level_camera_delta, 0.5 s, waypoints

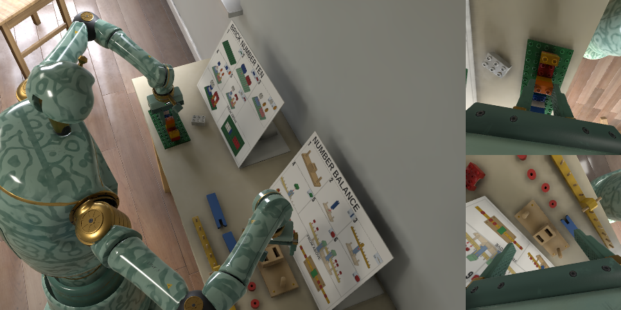R 72 1210 588, 0 100 0, -100 0 9, 110. L -245 1311 1131, 1 100 1, -92 1 -39, 31. Base. Camera 1374, -2 80 60, 100 2 0

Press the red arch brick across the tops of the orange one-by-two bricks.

R506501496500503500460 L500492501500497500517 B500500500
